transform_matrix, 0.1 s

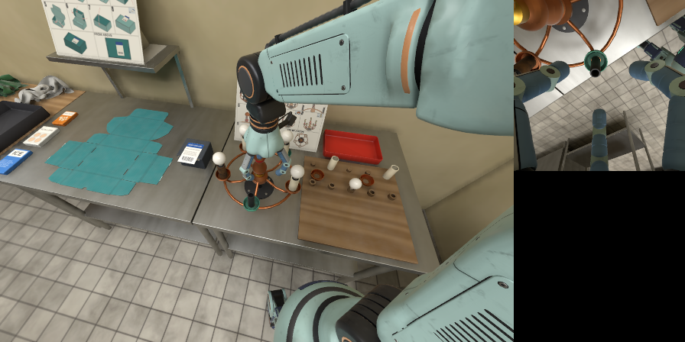R 351 166 1137, 0 -1 -100, -99 -13 0, 70, tips 0 -43 146, 37 22 147, -37 22 147. Base. Head -4 54. Camera 43 205 1547, 59 -4 -81, -7 -100 0
matrix: 0.130 -0.992 -0.002 0.351 -0.991 -0.130 -0.015 0.166 0.014 0.004 -1.000 1.137; gripper: 0.070; thumb: 0.000 -0.043 0.146; index: 0.037 0.022 0.147; middle: -0.037 0.022 0.147
base: 0.000 0.000 0.000
head: -0.070 0.943

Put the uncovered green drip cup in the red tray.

matrix: 0.207 -0.978 -0.001 0.336 -0.978 -0.207 -0.006 0.194 0.006 0.002 -1.000 1.098; gripper: 0.071
